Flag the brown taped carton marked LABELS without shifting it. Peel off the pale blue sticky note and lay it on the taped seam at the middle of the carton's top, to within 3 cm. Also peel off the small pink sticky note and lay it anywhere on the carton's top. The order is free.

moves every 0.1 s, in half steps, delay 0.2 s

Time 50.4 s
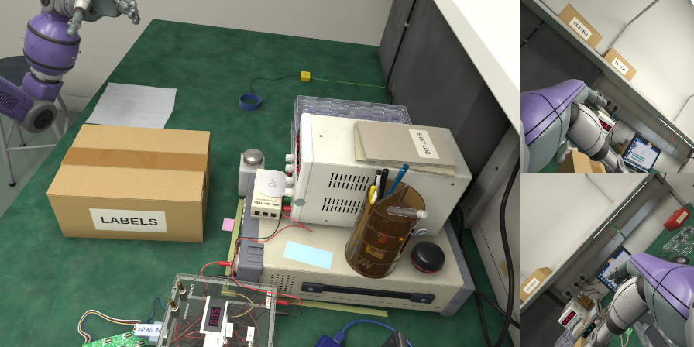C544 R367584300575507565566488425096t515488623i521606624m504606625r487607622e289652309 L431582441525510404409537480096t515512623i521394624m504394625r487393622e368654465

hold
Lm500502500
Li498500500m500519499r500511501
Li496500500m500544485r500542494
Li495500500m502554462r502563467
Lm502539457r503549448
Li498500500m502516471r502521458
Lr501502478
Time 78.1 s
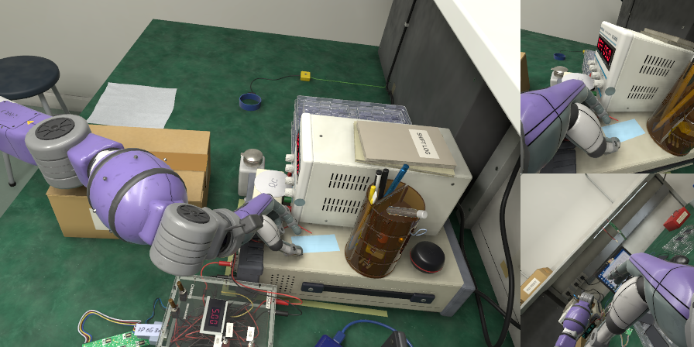C544 R366584300575507565566488425096t515488623i521606624m504606625r487607622e300658285 L526629352575566497496501400015t517474624i516433626m506456574r490460566e433609375

Li499506500
Lt499494500i500506499
hold
Lt498496499i500507498
Lt499486495i502518494m500500498r500500498
Lt501476491i504528489m500500497r500500497
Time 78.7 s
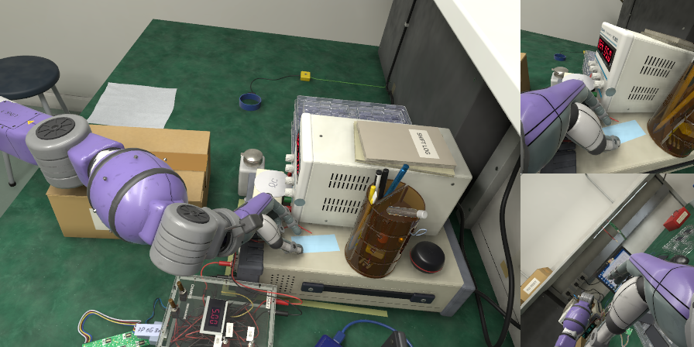C544 R366584300575507565566488425096t515488623i521606624m504606625r487607622e300658285 L526628352575566498496501400011t517472625i516434626m506456574r490460566e433609375

Lt500474490i504526489m500500497r500500497
Lt501473489i505527488m500500497r500500497
Lt500473490i504526489m500500497r500500497
Lt500475491i504524490m500500497r500500497
Lt500477492i504521491m500500497r500500497
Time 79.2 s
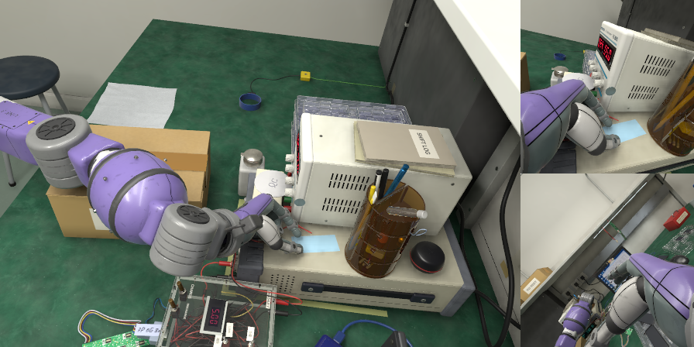C544 R366584300575507565566488425096t515488623i521606624m504606625r487607622e300658285 L526629352575566497496501400008t517471624i516439625m506456571r490460563e433609375

Lt500480493i503518493m500500497r500499497
Lt499483494i502516494m500500497r500499497
Lt499485495i502514495m500500497
L503510494m500500497r500499498
L501508494500504502500t499484495m500499498
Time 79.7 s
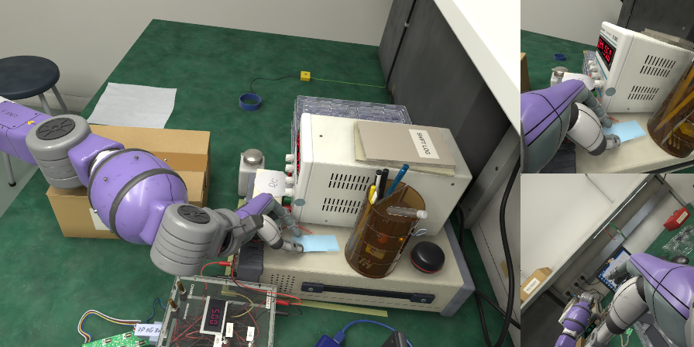C544 R367584300575507565566488425096t515488623i521606624m504606625r487607622e300658285 L526629352575566498496501400008t517471624i516440625m506456566r490459558e433609375

L501506492t499482495i502516494r500499499
L501502492498506502500t499481494i503519493
L500502490
L500500490498504502500t499483494i503519493
Lt500485495i502517494
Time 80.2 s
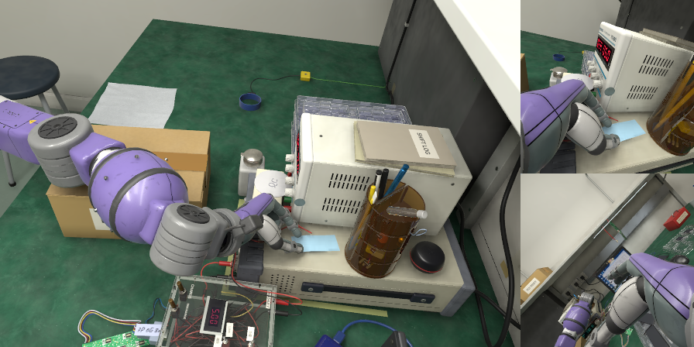C544 R367584300575507565566488425096t515488623i521606624m504606625r487607622e300658285 L526628352575567497494502400008t518469624i515439626m506455563r490457556e433609376

L501498496500502500500t500486495i502516494
L500496498500502500500t500491497i502512496
L498494498t499496499i501507498
L498492500t500495499i501507498m500500501r500500501
L496490499t500494499i501508498
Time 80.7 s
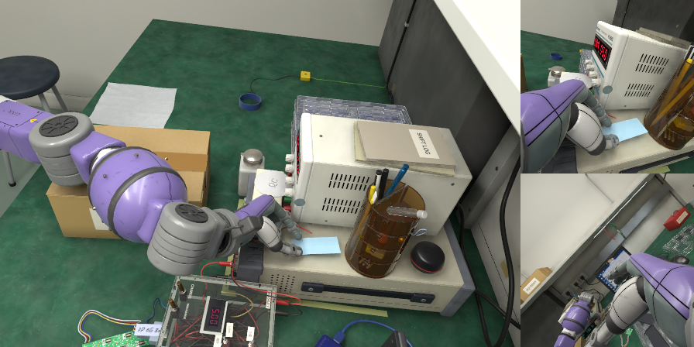C544 R367584300575507565566488425096t515488623i521606624m504606625r487607622e300658285 L526628350574567495492501400008t516470624i515439625m506455563r490457556e433608376

L496488499500502500500
L496488501i501507498
Li501506498
Lt501495498i501505498
L500500500m500500501r500500501
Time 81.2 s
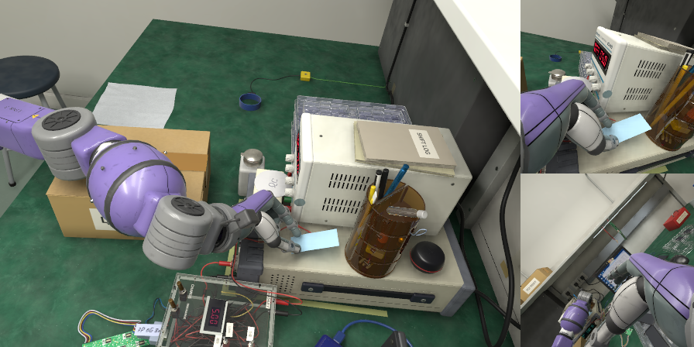C544 R367584300575507565566488425096t515488623i521606624m504606625r487607622e300658285 L525625350574567494491501400008t515470624i516440625m506455563r490457557e434607378

Lm500501502
L494496499t500492498i501508498m500501501
L482486501t501490498i502510497m500500499
L467474502t501489498r500500499
L455464502t501489497i501511496
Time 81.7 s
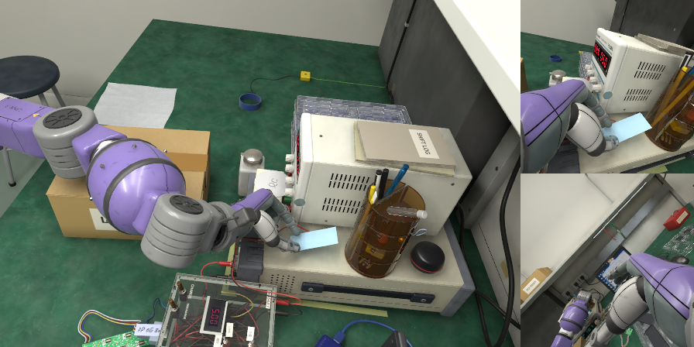C544 R367584300575507565566488425096t515488623i521606624m504606625r487607622e300658285 L524625350574567494491501400008t515470624i516440625m506456565r490457557e434607379

L453462500t501488497i501512496
L461468501t501487496i501513495m500499499
L473478501t501487496i502513495
L488492500t501489497i502511496r500499499
L496498499t501495499i501505499
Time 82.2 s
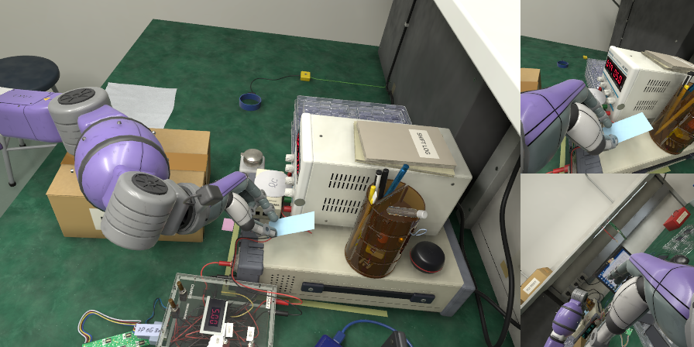C544 R367584300575507565566488425096t515488623i521606624m504606625r487607622e300658285 L514616350574567494491501400006t515469624i516441625m506455563r490457556e437603389

hold
Lt500501500i500500501
Lt499504502i498491502m500502512r500503511
Li498490502
Li498490502r500502507
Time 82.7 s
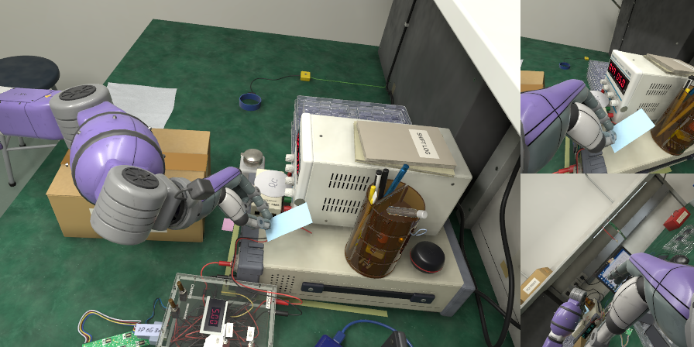C544 R367584300575507565566488425096t515488623i521606624m504606625r487607622e300658285 L512615350574567494491501400000t516463623i517447624m507455563r490456556e437602389

Lr500500502
hold
Li500501500
hold
Li500502500
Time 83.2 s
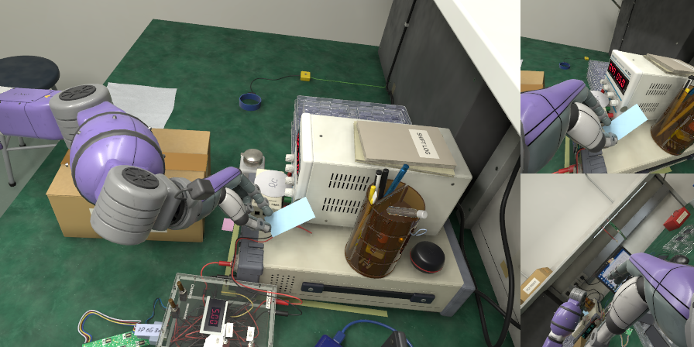C544 R367584300575507565566488425096t515488623i521606624m504606625r487607622e300658285 L512615350574567494491501400006t515467624i515436626m507457575r490460566e437602389

Li500502500
Li500502499
Li500502499
Li500502499
Li500501500
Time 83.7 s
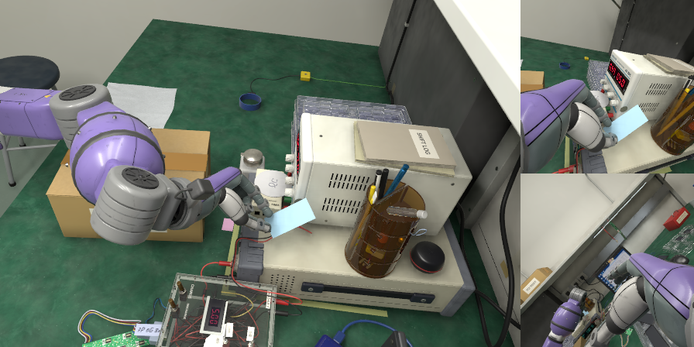C544 R367584300575507565566488425096t515488623i521606624m504606625r487607622e300658285 L512615350574567494491501400004t515467625i515438626m507457575r490460566e437602389

hold
hold
hold
L500502500
L500500500
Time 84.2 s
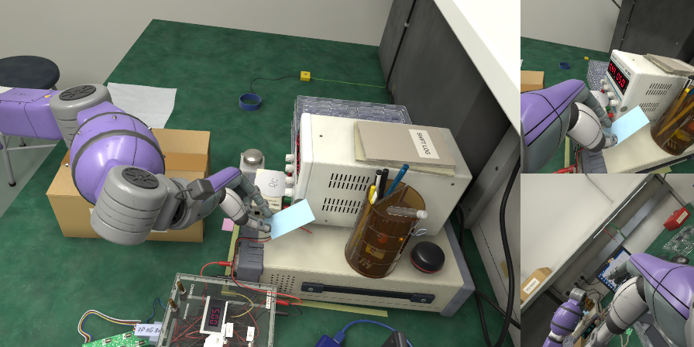C544 R367584300575507565566488425096t515488623i521606624m504606625r487607622e300658285 L512615350574567494491501400003t515467625i516440625m507456575r490460566e437602389

hold
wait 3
Li500499500
R500502500 L500502500
Re497502508 Le500496500
Re494500513 L500502500e498492502
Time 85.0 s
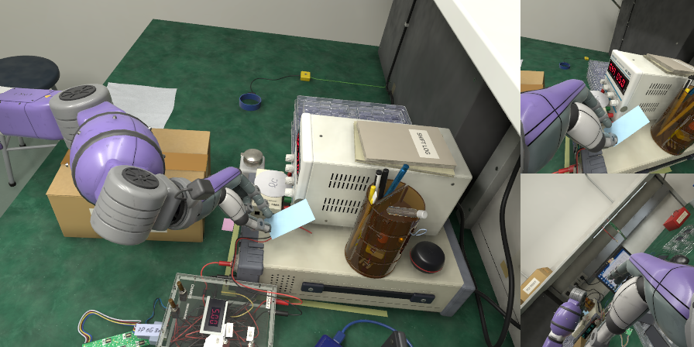C544 R367584300575507565566488425096t515488623i521606624m504606625r487607622e300658285 L512615350574567494491501400004t515467625i516440625m507456575r490460566e437602389

R500500500e491498519 L500502500e496488501
Re488500524 Le496486501
Re487498530 Le496482501
R500502500e486498534 Le494480501
Re484496536 Le494478501
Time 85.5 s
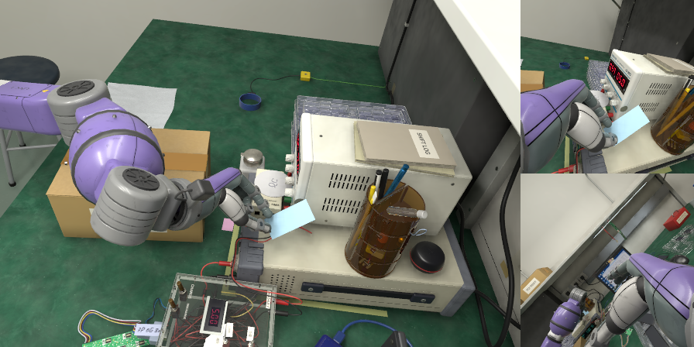C544 R367584300575507565566488425096t515488623i521606624m504606625r487607622e298658288 L512615350574567494491501400004t515467625i516439625m507456575r490460566e437600390

Re481492537 Le492476499
Re481490539 Le492476499
Re483488540 Le492476499
Re485488538 Li499500500e492478497
Re486486534 L500500500e492478497
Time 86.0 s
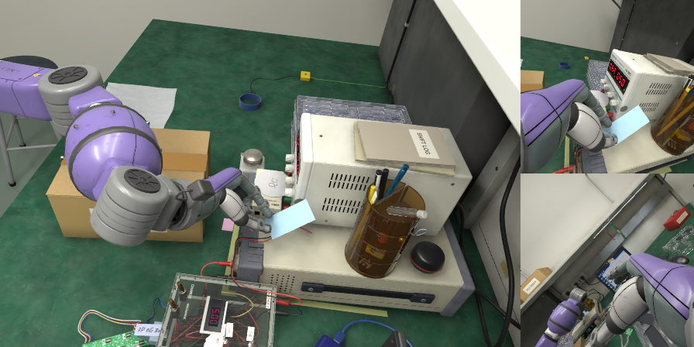C544 R367584300575507565566488425096t515488623i521606624m504606625r487607622e293656298 L512615350574567494491501400004t515467625i516439625m507456575r490460566e435593390

R500500500e487486530 Le492480497
Re489488527 L500498500e492482497
Re490488521 Le494486497
R500498500e493490515 L500498500e496490499
Re496492509 Le498494500
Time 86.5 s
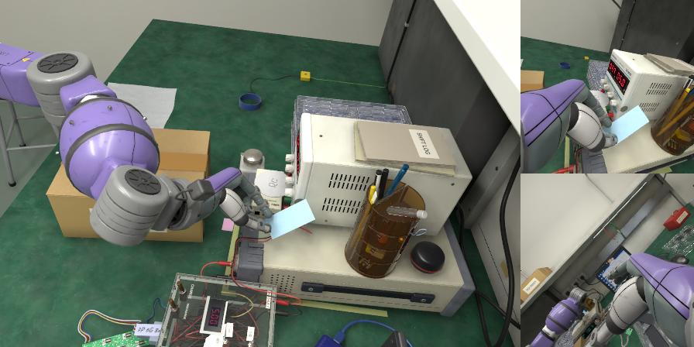C544 R367584300575507565566488426096t515488623i521606624m504606625r487607622e290653307 L512615350574567494491501400004t515467625i515439625m507456575r490460566e433588389

hold
Li499501500
hold
hold
hold
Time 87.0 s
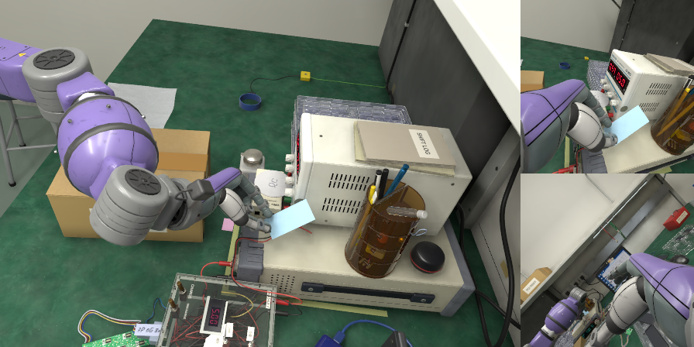C544 R367584300575507565566488425096t515488623i521606624m504606625r487607622e289652309 L512615350574567494491501400004t515467625i515439626m507456575r490460566e432587388

L490498508502506502500
L478498520505516505500
L468496533507524507500
L460494540510528510500
L456494543512532510500
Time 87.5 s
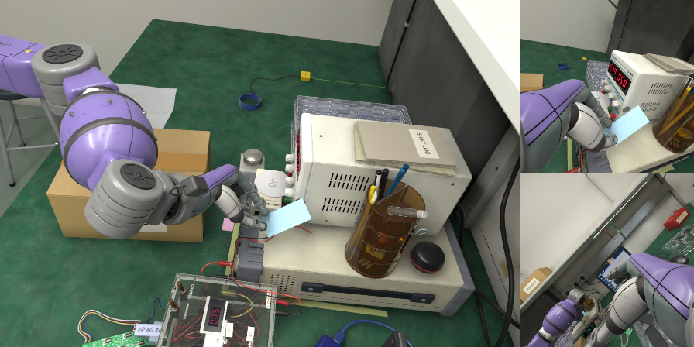C544 R367584300575507565566488426096t515488623i521606624m504606625r487607622e289652309 L510615352573568491486502401003t515467625i516440626m507456575r490460566e435586395

L454496545510534510500e509488601
L451498546510534510500i499499500
L452498544512532512500
L454498543512532512500
L455496545512534512500
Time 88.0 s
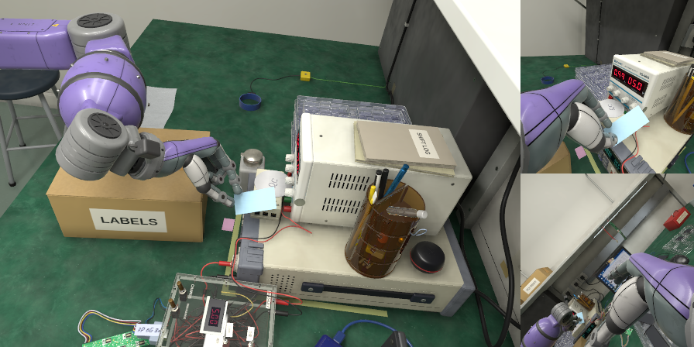C544 R367584300575507565566488426096t515488623i521606624m504606625r487607622e289651310 L498614363562575478458509410004t515467625i515440626m507456575r490460566e438584422

L456496543512534510500
L454496543512534510500
L454496541512532512500
L456496543512532512500
L456496543510532512500
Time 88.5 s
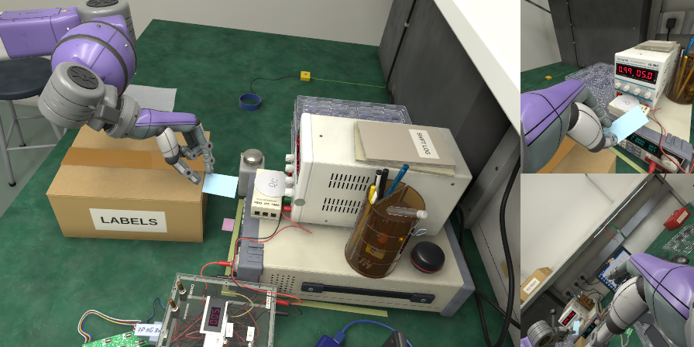C544 R367584300575507565566488426096t515488623i521606624m504606625r487607622e289651310 L485614374547583470431513428004t515467625i515439626m507456575r490460566e434586444

L456498543510534510500i500500499
L454496543510534510500
L454496543512532512500
L454496541512532512500e460520556
L454498541512534510500e458524553
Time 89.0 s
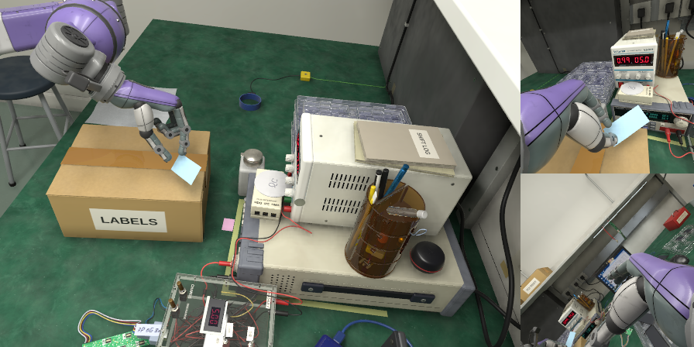C544 R367584300575507565566488426096t515488623i521606624m504606625r487607622e289651310 L472613385529590468412512454004t515467625i516440625m507456575r490460566e425588463

Re500502498 L456496541510534510500e457526547
L457496539510532512500i499500501e458524541
L457508539510532512500
L461522536510528510500
L475534524507518505500i500501500
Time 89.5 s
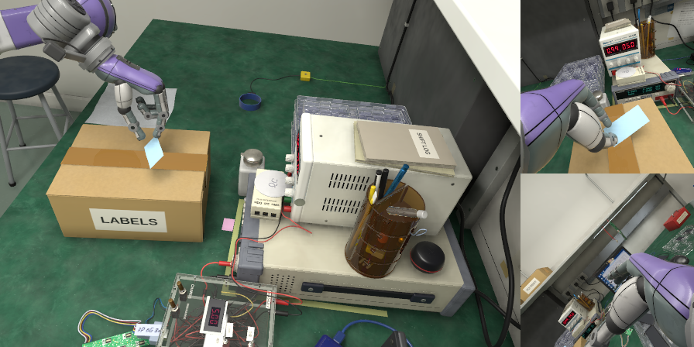C544 R367584300575507565566488426096t515488623i521606624m504606625r487607622e289651309 L459612396510595472402506483004t515467625i515439625m507456575r490460566e414594476

L488538510504508503500
L496528501
hold
hold
hold
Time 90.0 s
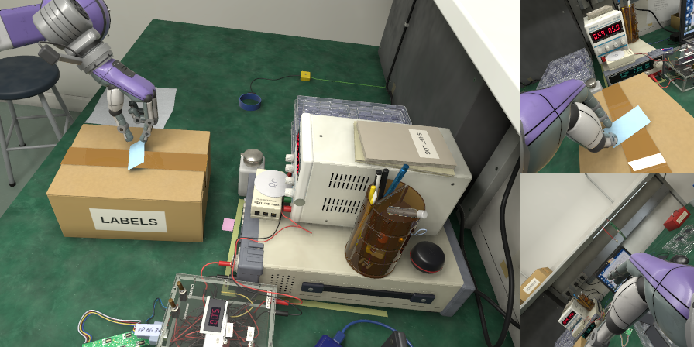C544 R367584300575507565566488425096t515488623i521606624m504606625r487607622e289651309 L453620402502597476400502498003t515467625i515440626m507456575r490460566e406598482

hold
hold
L502500500
L504508499i500499500
L507516495
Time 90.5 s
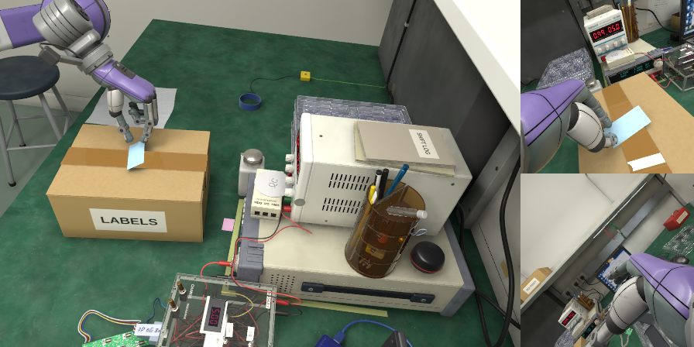C544 R367584300575507565566488425096t515488623i521606624m504606625r487607622e289651309 L453620402502597476400502498003t515467625i516440626m507456575r490460566e406598482

L505518495i500499499
L503514496
L500508498
hold
hold
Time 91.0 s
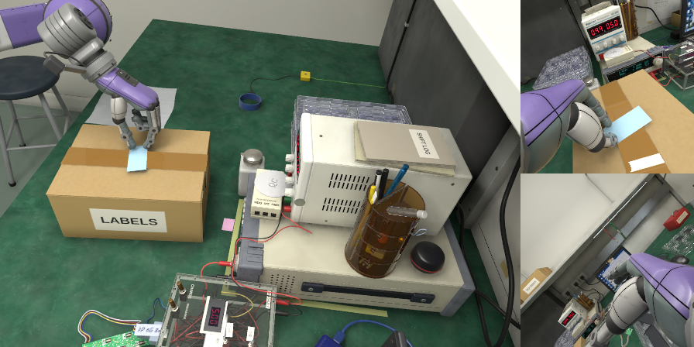C544 R367584300575507565566488425096t515488623i521606624m504606625r487607622e289651309 L454623401502597476400502498004t515466624i516439625m507456575r490460566e406597482

Lt500505500i499496501
Lt500511500i499491501
Lt500512500i499490501
Li499492500
Li499496500
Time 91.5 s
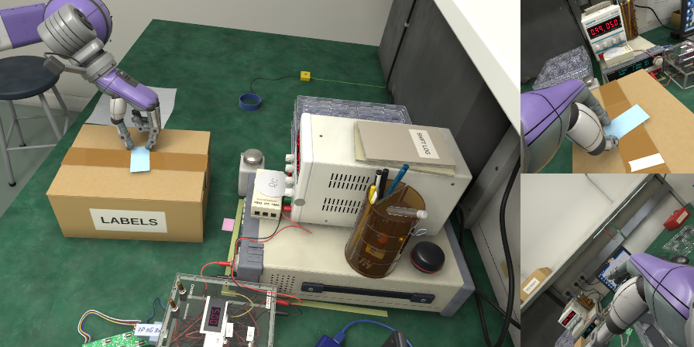C544 R367584300575507565566488425096t515488623i521606624m504606625r487607622e289651309 L454623401502597476400501498013t515473624i515433626m507456575r490460566e406597482

Li500498499
Lt500501500
Lt500499500i500501500
hold
Lt500498500i500502500
